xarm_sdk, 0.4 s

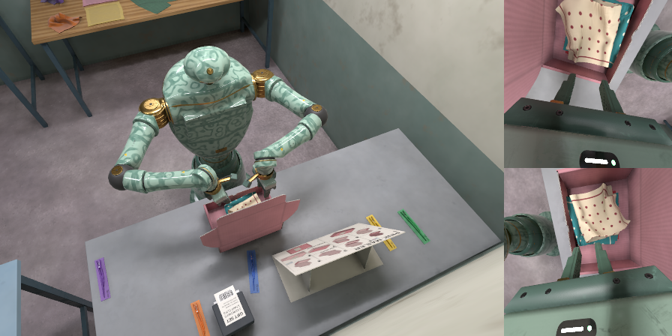R 478 -85 981, 0 33 -94, 100 8 2, 26. L 499 70 976, 2 0 -100, -100 -6 -2, 45. Base. Camera 1023 -211 2039, -50 22 -84, 39 92 1
right.set_servo_cartesian([478.2, -84.9, 980.6, 178.6, -19.3, 94.8])
right.set_gripper_position(204)
left.set_servo_cartesian([499.5, 69.9, 976.5, -178.6, -0.1, -86.4])
left.set_gripper_position(351)
base.move(0.0, 0.0, 0.0)

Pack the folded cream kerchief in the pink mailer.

right.set_servo_cartesian([483.7, -83.9, 967.4, 175.6, -13.7, 109.0])
right.set_gripper_position(235)
left.set_servo_cartesian([493.8, 115.0, 989.1, -179.8, 0.1, -72.6])
